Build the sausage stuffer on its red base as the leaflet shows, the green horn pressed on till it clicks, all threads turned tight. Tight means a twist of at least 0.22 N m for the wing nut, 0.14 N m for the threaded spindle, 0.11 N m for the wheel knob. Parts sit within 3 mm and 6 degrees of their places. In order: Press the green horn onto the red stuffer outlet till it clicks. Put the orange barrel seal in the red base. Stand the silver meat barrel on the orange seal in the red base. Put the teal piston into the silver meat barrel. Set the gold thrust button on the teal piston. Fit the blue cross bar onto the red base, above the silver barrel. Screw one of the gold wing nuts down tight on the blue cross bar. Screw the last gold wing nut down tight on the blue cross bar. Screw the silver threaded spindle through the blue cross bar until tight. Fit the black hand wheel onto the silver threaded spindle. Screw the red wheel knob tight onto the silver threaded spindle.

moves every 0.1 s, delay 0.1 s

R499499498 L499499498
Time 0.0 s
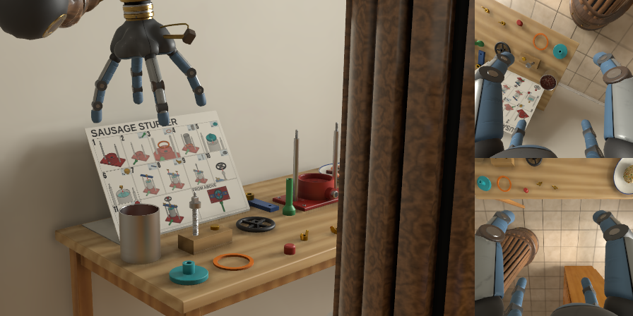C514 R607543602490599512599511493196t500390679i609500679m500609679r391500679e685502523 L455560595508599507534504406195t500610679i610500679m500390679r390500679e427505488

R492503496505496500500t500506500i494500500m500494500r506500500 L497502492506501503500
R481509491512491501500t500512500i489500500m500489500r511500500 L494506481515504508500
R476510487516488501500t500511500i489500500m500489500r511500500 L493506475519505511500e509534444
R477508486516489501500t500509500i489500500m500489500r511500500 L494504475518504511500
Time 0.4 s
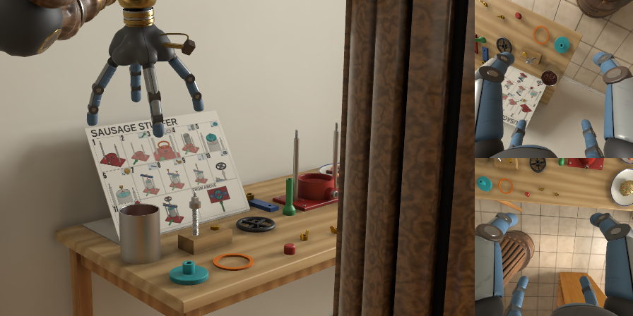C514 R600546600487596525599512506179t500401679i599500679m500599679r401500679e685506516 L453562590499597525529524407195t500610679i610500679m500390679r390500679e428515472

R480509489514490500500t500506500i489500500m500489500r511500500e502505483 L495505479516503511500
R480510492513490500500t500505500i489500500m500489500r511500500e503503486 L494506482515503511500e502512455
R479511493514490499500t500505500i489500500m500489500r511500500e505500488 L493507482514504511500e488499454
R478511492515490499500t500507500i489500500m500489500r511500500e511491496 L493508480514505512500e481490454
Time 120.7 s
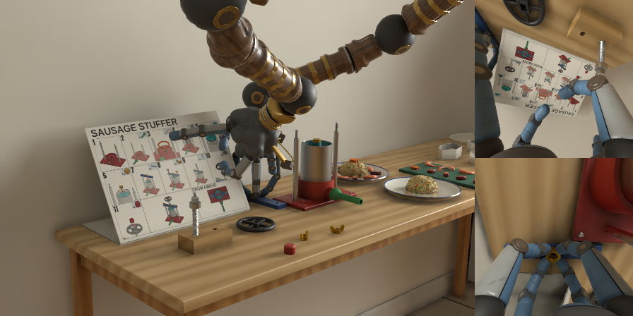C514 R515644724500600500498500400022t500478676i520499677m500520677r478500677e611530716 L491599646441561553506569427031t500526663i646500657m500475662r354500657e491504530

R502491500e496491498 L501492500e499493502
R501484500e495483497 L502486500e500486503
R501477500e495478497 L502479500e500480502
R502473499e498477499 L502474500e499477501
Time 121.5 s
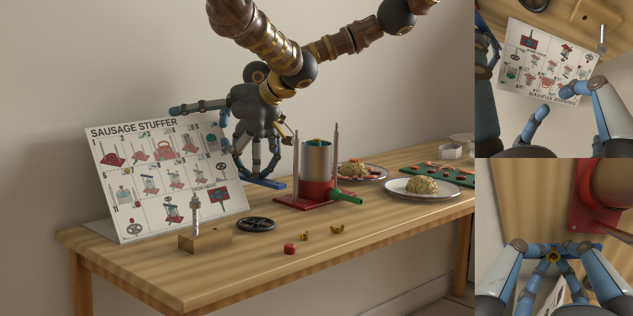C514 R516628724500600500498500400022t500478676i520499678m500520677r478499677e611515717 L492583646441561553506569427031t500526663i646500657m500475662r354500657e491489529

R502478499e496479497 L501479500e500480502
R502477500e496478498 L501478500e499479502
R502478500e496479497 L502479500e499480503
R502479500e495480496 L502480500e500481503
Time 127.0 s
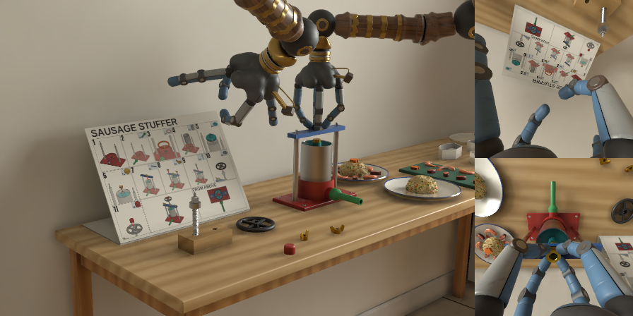C514 R559595728499600500400499508022t500478676i520500678m500520677r478500677e664520717 L491568646441561553506568427031t500526663i646500657m500475662r354500657e491473530

R502501499
R502501499
hold
hold
R501502499t500512493i479502488m500479488r521501488
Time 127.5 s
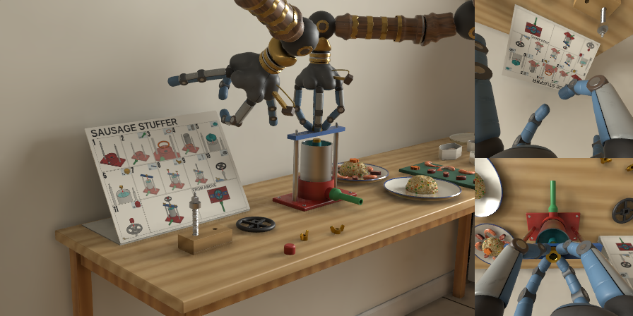C514 R559595728499600500400499508023t500478676i520500678m500520677r478500678e664520717 L491568646441561553506569427031t500526663i646500657m500475662r354500657e491473530

Rt500501500i499500500m500499500r501500500
Rt500499500i501500500m500501500r499500500
Rt500499500i501500500m500501500r499500500
Rt500498499i502500499m500501499r499500499
Rt500498500i503500500m500502500r498500500
Rt500492501i511500501m500510501r491500501
Rt500490502i513501502m500512501r489500502
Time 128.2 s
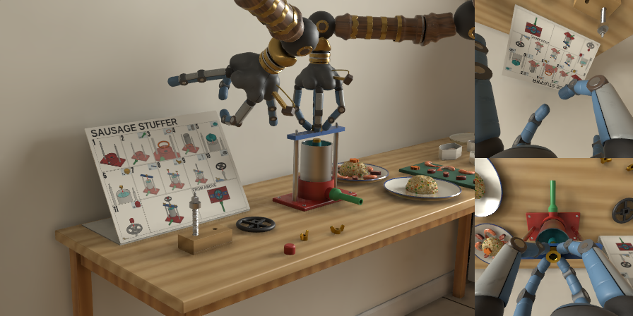C514 R559595728499600500400499508028t500475676i523499677m500523677r476500677e664520717 L491568646441561553506569427031t500526663i646500657m500475662r354500657e491473530

Rt500488502i514501502m500513501r488500502
Rt500491502i511501502m500511501r490501502
R502496499t500500501i509500502m500508502r491501502
R502486500t500504500i502500501m500500501e500495506
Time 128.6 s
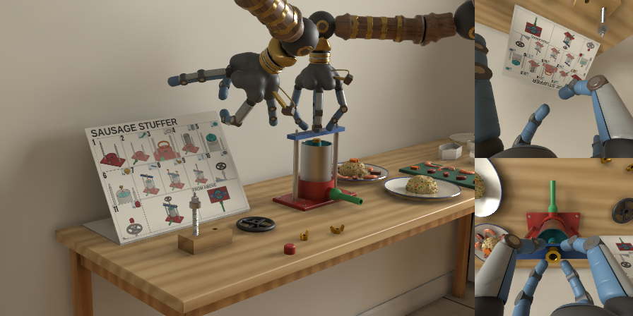C514 R559595728499600500400499508054t500463679i536500679m500536678r467500678e664520717 L491568646441561553506569427031t500526663i646500657m500475662r354500657e491473530

R502480500t500504500i497500500m500496500r499500501e499493508
R501483500i495500500m500495500r504500500
R501489500r505500500
R501493499m500498500
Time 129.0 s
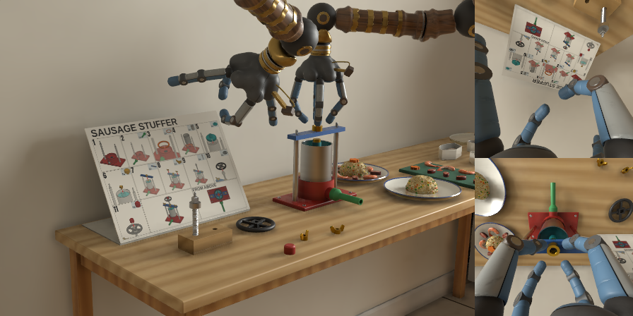C514 R559588728499600500400499508048t500467679i535500679m500534679r464500679e664518719 L491568646441561553506569427031t500526663i646500657m500475662r354500657e491473530

R501496499
hold
hold
R502499500
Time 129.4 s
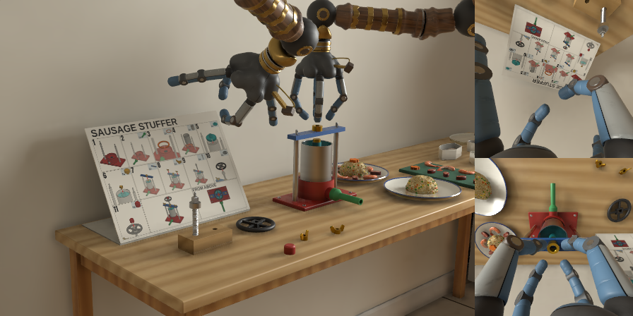C514 R559587728499600500400499508046t500467679i533500679m500533679r467500679e664518719 L491568646441561553506569427031t500526663i646500657m500475662r354500657e491473530

hold
hold
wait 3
R500500499
hold
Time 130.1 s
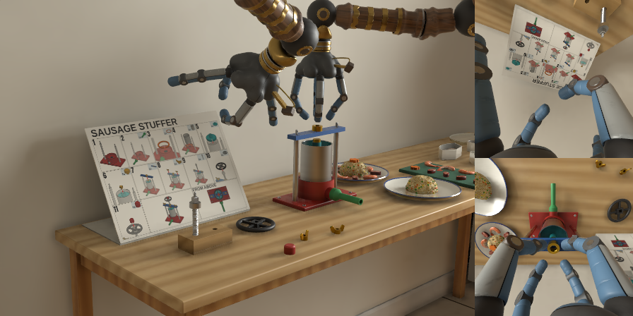C514 R559587728499600500400499508046t500467679i533500679m500533679r467500679e664518720 L491568646441561553506569427031t500526663i646500657m500475662r354500657e491473530

hold
hold
R504497488505496509500t500505500i495500500m500495500r506500500e522499503
R506495476509492518500e544496506
R508493469512490522500t500505500i494500500m500495500r506499500e552494504
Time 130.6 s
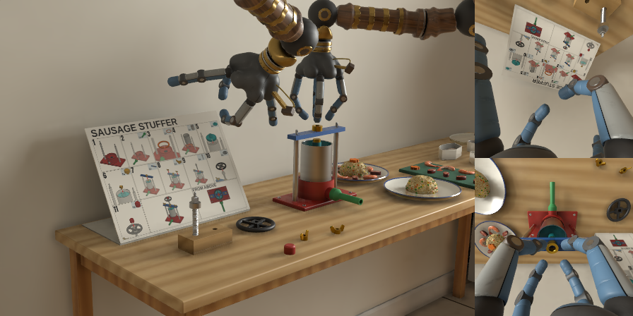C514 R559587725490599505401490504042t500469679i531500679m500531679r469500679e674517720 L491569647441561553506568427031t500526663i646500657m500475662r354500657e491473530

R508493467513489523500t500502499i496500498m500496498r504500498e551498494
R508495464514488523500t500512495i483500492m500483492r518500492e550503485
R507495462516488523500t500504499i494500498m500495498r506500498
R506495459517486522500t500511495i484500492m500485493r516500492
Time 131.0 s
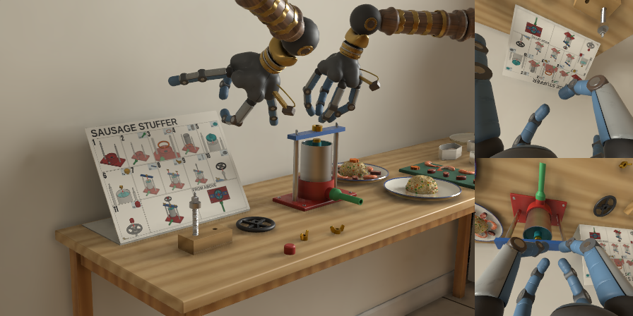C514 R561584711456587521411459482023t500478676i520500675m500520675r481500675e697518715 L492568646441561553506569427031t500526663i646500657m500475662r354500657e491473530

R506495456518483519500t500495503i507500504m500507504r492500504
R506496454519480513500
R506497455519478506500
R506503458517478499500
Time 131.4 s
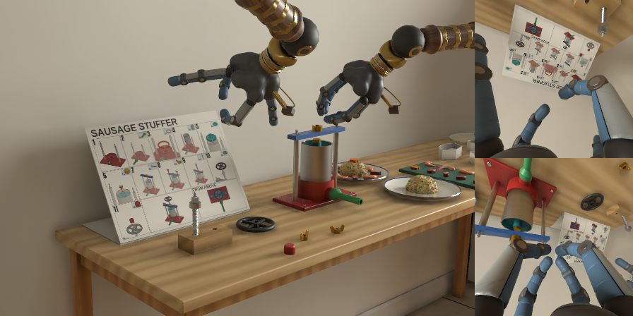C514 R562581691430567527432450447027t500476678i523500677m500523677r477500678e706516713 L492568646441561553506569427031t500526663i646500657m500475662r354500657e491473530

R505511461515477493500m500502501
R503523464512478486500e461495521
R502535466509481480500
R501545470505484476500
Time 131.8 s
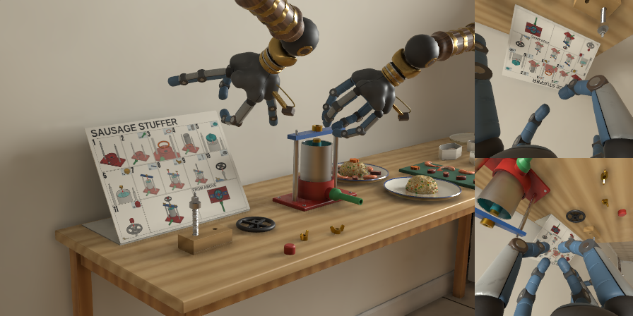C514 R563589674433572518449473418031t500475679i525500678m500525678r475500679e690514721 L491568647441561553506568427031t500526663i646500657m500475662r354500657e491473530

R500552474502487473500e440509500
R500554478500489472500e447515487
R501553480498490473500e449515482
R501550481497491475500e448512481
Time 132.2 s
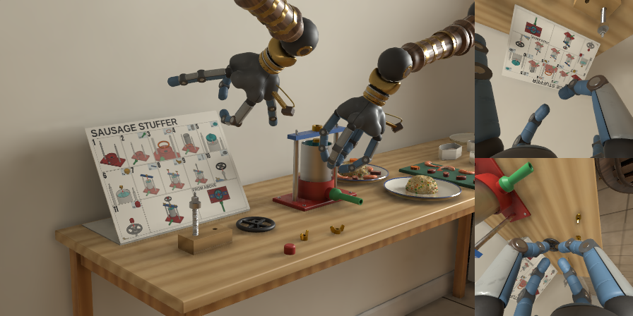C514 R564613663463593509460493409031t500475679i525500678m500525679r475500679e666520717 L491568646441561553506568427031t500526663i646500657m500475662r354500657e491473530

R500548482497491477500e449510478
R501541485497492481500e456509477
R502527490497494487500e471506482
R501515494498497492500
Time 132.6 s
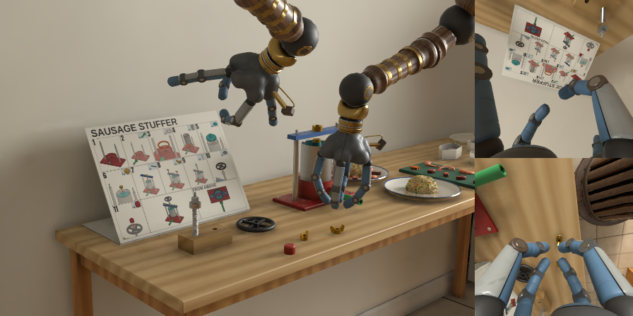C514 R565633656494600502471500404031t500475679i525500678m500525679r475500679e648524708 L491568646441561553506568427031t500526663i646500657m500475662r354500657e491473530

R501507497499499496500
R502503500
R502501500500499500500
hold
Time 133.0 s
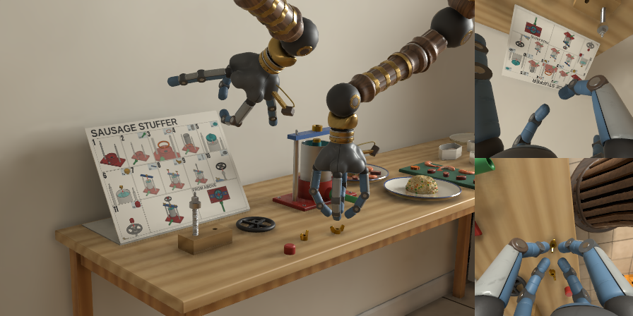C514 R565636654500600501473500404031t500475679i525500678m500525679r475500679e645524706 L491568646441561553506569427031t500526663i646500657m500475662r354500657e491473530

hold
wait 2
Lt500502502i499500501m500498502r501500501
Lt500516511i492500506m500483511r508500506
Lt500544519i480500514m500454520r520500514
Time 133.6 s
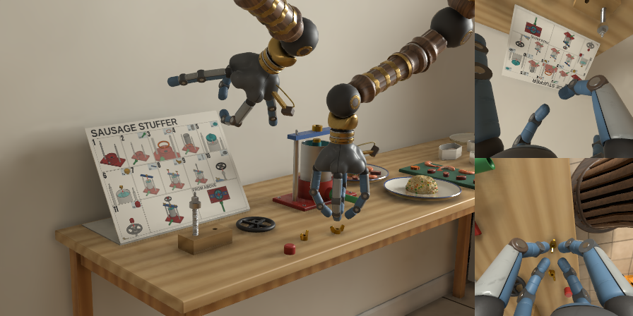C514 R565636654500600501474501403031t500475679i525500678m500525679r475500679e645524706 L491568646441561553506569427034t500527664i646500658m500474663r355500658e491473530

Lt500564515i470500518m500434516r530500518
Lt500561505i472500515m500437505r528500515
Lt500543497i481500509m500456497
hold
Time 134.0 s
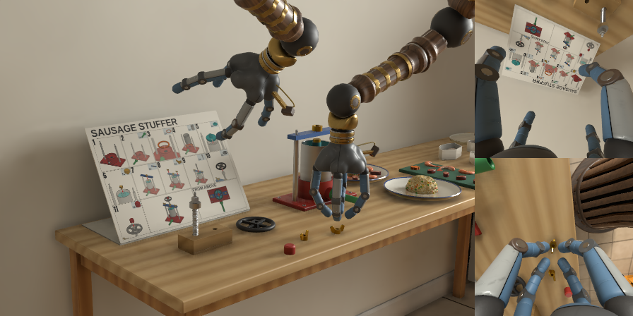C514 R565636654500600501474501403031t500475679i525500678m500525679r475500679e645524706 L491568646441561553506569427171t500596682i615500676m500405682r385500676e491473530

hold
Lm500497499
hold
R501505501500504500500 Lt500492500i494500500m500504499r506500500
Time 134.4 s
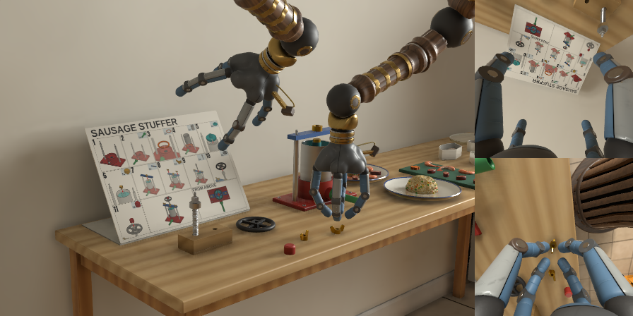C514 R565636654500600501474501403031t500475679i525500678m500525679r475500679e645524706 L491568646441561553506569427195t500610679i610500679m500391679r390500678e491473530

R500515501499511500500 Lt500487500i489500500m500510500r512500500
R500521501499513500500 Lt500488500i488500500m500512500r513500500
R501520500 Lt500492500i488500500m500512500r512500500
R502515500500502500500 Lt500495500i488500500m500511500r512500500
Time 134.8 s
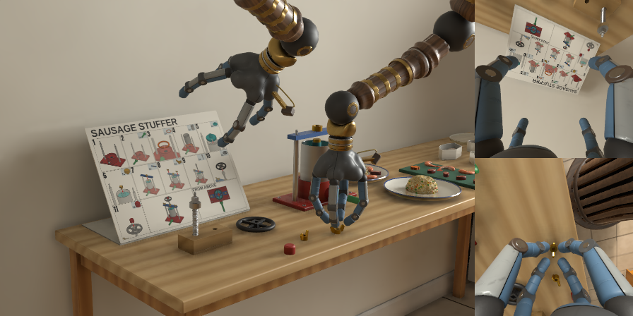C514 R565643655500600500461500408031t500475679i525500678m500525679r475500679e646528700 L491568646441561553506569427175t500597679i598500679m500402679r402500679e491473530

R501508501 Lt500496500i488500500m500511500r513500500
R501504500 Lt500495500i488500500m500512500r513500500
Lt500493500i488500500m500512500r513500500
R502501499 Lt500492500i488500500m500512500r513500500
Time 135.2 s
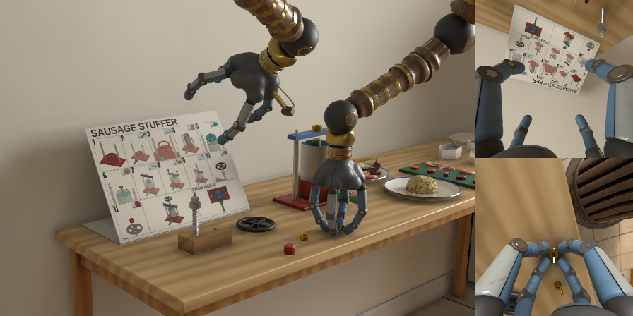C514 R565647655501600500460500408031t500475679i525500678m500525679r475500679e646528699 L491568646441561553506569427155t500591679i584500679m500416679r417500679e491473530

Lt500491500i488500500m500512500r513500500
Rr499499500 Lt500491500i488500500m500512500r512500500
Rt500499500 Lt500491500i488500500m500512500r512500500
Rr499499501 Lt500491500i488500500m500512500r512500500
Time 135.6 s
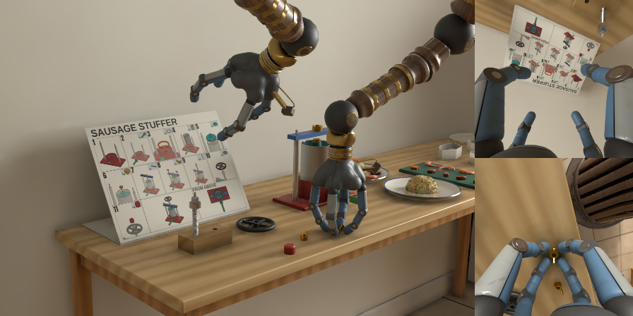C514 R565647655500600500460500408031t500475679i525500678m500525679r475500678e646528699 L491568646441561553506569427130t500579679i569500679m500430679r432500679e491473530

Rt500499501 Lt500491500i488500500m500512500r512500500
Rm500501501r499500501 Lt500489500i488500500m500512500r512500500
Lt500488500i488500500m500512500r512500500
Lt500488500i488500500m500512500r512500500
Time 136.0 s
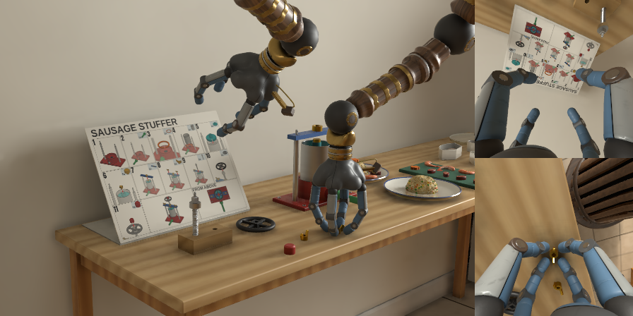C514 R565647655500600500460500408032t500475679i525500678m500526679r475500679e646528699 L491568646441561553506569427103t500567679i555500679m500444679r447500679e491473530

Lt500488500i488500500m500512500r512500500
Lt500488500i488500500m500512500r512500500
Rt500499500 Lt500487500i487500500m500513500r512500500
Lt500487500i487500500m500513500r512500500
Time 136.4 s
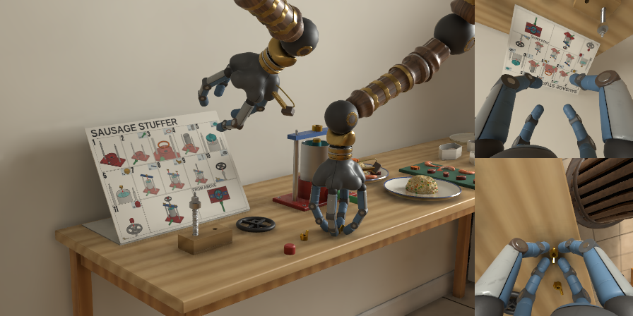C514 R565647655500600500460500408031t500475679i525500678m500526679r475500679e646528699 L491568646441561553506569427074t500552679i541500679m500458679r461500679e491473530

Rr498501500 Lt500487500i487500500m500513500r512500500
Lt500487500i494500500m500506500r505500500
Rt500499501r498501501 Lt500487500i494500500m500506500r505500500
Lt500493499i497500499m500503499r502500499
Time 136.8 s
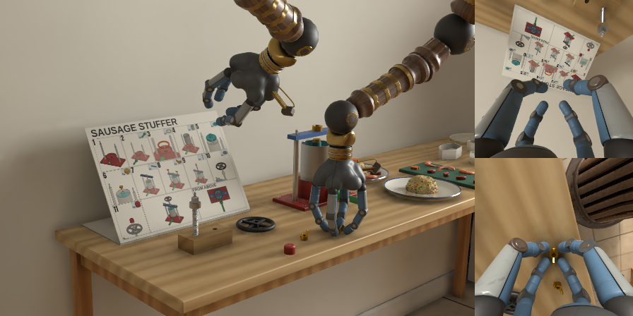C514 R565647655500600500460500408032t500474679i525500678m500525679r474500679e646528699 L491568646441561553506569427045t500535679i529500679m500470679r472500679e491473530

Lt500498498i492500497m500509497r508500497
Lt500496500i499500500m500502500r501500500
Rt500504500i497500500m500496500r503500500 Lt500498500i497500499m500502499r502500499
Rt500505500i496500500m500495500r505500500 Lt500495499i495500498m500504498r504500498
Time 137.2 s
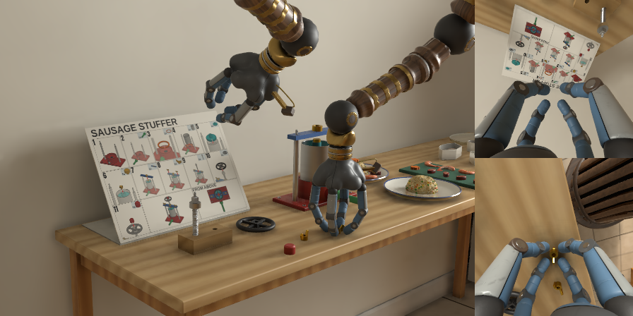C514 R565647655500600500460500408031t500475679i525500678m500525679r474500679e646528699 L491568646441561553506569427033t500529678i524500678m500476678r476500678e491473530

R502502500t500506500m500495500 Lt500498501i501500501m500499501r499500501
Rt500505500i496500500m500495500r505500500 Lt500499500i499500500m500501500r501500500
Rt500505500i496500500m500495500r505500500 Lt500501501i504500502m500497502r496500502
Rt500505500i496500500m500495500r505499500 Lt500499500
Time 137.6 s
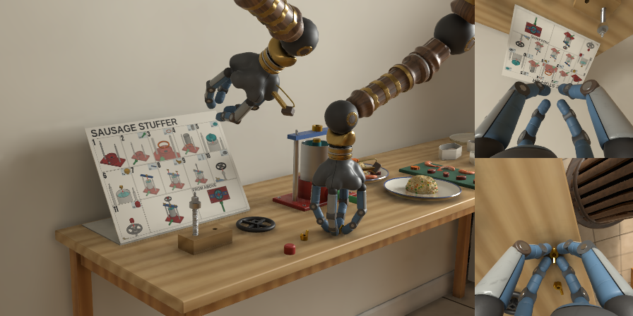C514 R565647655500600500460500408019t500481679i521500679m500520679r479501679e646528699 L491568646441561553506569427030t500526679i523500678m500476678r477500678e491473530

Rt500505500i495500500m500495500r505500500 Lt500499500r498500501
Rt500500499i495500500m500499500r506500500 Lt500499500
Rt500502499i499500500m500498499r502500499 Li501500500m500499500
Rt500506497i494500496m500492496r507500496
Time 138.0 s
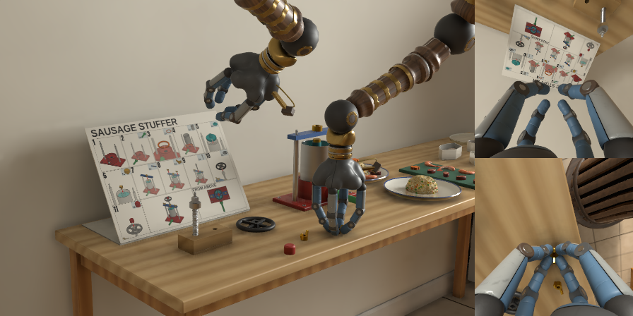C514 R564646655500600500460500408016t500483679i518500680m500518680r484500680e646528699 L491568646441561553506569427031t500526679i525500679m500475679r474500679e491473530

Rt500511495i488500493m500487493r511500493
Rt500512494i485500491m500483491r515500491
hold
hold
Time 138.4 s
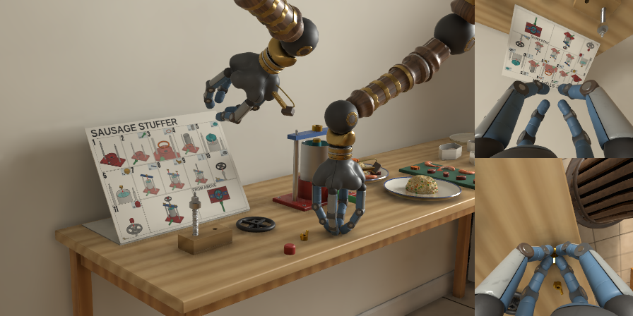C514 R565647655500600500460500408012t500485679i517501678m499517679r485500678e646528699 L491568646441561553506569427031t500526679i526500679m500474679r474500679e491473530

Rm501484491
hold
hold
hold
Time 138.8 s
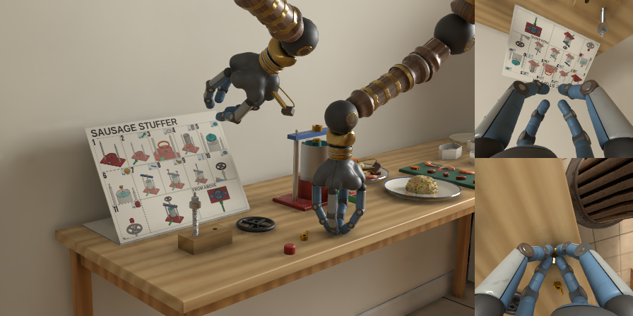C514 R565647655500600500460500408012t500485679i517501678m499517679r485500678e646528699 L491568646441561553506569427031t500526679i526500679m500474679r474500679e491473530

hold
hold
R502489501
R502475505500498500500
R503462515500495500500i486498492r513501493
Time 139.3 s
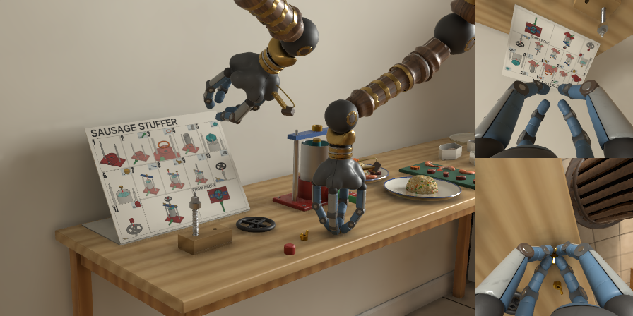C514 R565643655500600500461500408012t500485679i517501678m499517679r485500678e647527702 L491568646441561553506569427031t500526679i526500679m500474679r474500679e491473530

R504455526500493500500
R505450533500491500500
R505447536500490499500
R505446536500489499500
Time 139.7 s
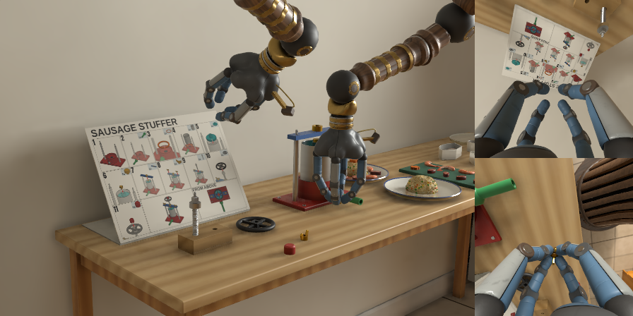C514 R566623667499600500472500404012t500485679i517501678m499517679r485500678e652517719 L491568646441561553506569427031t500526679i526500679m500474679r474500679e491473530

R505446537499489499500
R506448539499488499500
R506451543500485499500
R507458549500480499500 L502499500
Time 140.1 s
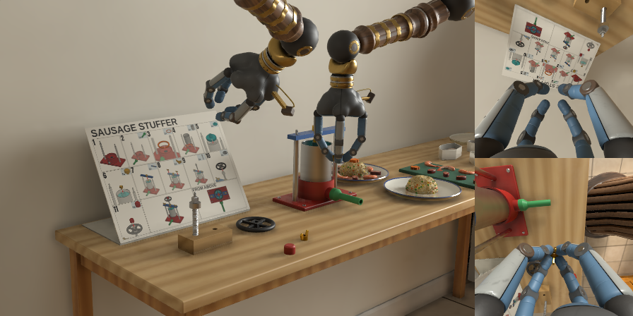C514 R568601683500600500489500401012t500485679i517501678m499517679r485500678e657501735 L491568646441561553506569427031t500526679i526500679m500474679r474500679e491473530

R507466554500475499500
R507477559500471499500m502484491r513502493
R507486560499469500500
R508493560499468500500
